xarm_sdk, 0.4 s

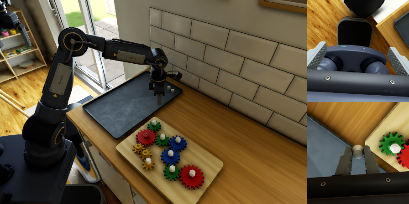R 290 -635 1027, 0 -3 -100, -100 2 0, 20. L 378 -16 1286, 0 0 -100, 0 -100 0, 110. Base. Camera -381 -611 1627, 74 1 -67, -1 -100 -2
right.set_servo_cartesian([290.4, -634.7, 1026.7, 179.9, -1.9, -91.4])
right.set_gripper_position(155)
left.set_servo_cartesian([377.6, -15.9, 1286.5, -179.9, 0.1, 0.0])
left.set_gripper_position(850)
base.move(0.0, 0.0, 0.0)

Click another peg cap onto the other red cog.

right.set_servo_cartesian([217.7, -603.3, 1027.1, 179.6, -1.3, -73.5])
right.set_gripper_position(0)
left.set_servo_cartesian([377.7, -16.0, 1286.5, -180.0, 0.0, 0.0])
base.move(0.1, 0.0, 0.0)
